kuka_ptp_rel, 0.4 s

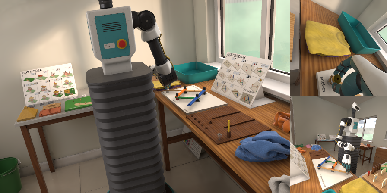R joints -2 17 92 -8 -62 47, 426 -397 61, 1 1 -100, 77 -64 0, 17, tips 15 30 124, 24 63 126, 6 63 126, -10 43 56, -22 42 51. Torso joints 443. Base. Camera -1267 114 634, 92 -18 -34, -23 -96 -12

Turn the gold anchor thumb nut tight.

PTP_REL {A1 13.25, A2 -6.99, A3 -16.08, A4 -14.78, A5 -22.25, A6 38.27}
GRIP(2.3)
